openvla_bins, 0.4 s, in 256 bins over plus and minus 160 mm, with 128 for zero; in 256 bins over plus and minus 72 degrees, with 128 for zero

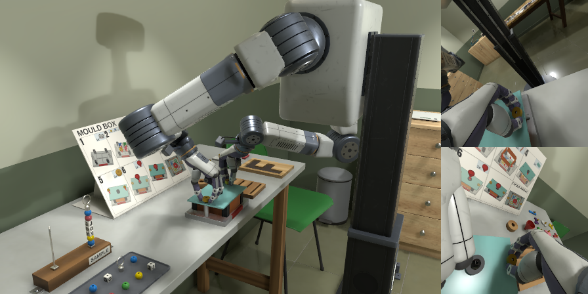R 28 110 1312, -1 95 30, -50 -27 82, 16, tips 16 30 124, 24 61 126, 6 62 126, -10 42 56, -22 41 51. L -43 152 1179, 0 96 29, -97 -7 22, 17, tips 15 -31 124, 24 -63 126, 6 -61 125, -10 -43 56, -22 -41 51. Base. Camera 574, 1 -95 -30

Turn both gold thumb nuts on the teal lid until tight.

127 128 128 128 77 112 62 128 115 130 129 139 130 128 137 130 128 128 128 128 128 128 128 128 128 128 77 113 62 127 140 130 129 118 130 128 121 130 128 128 128 128 128 128 128 128 128
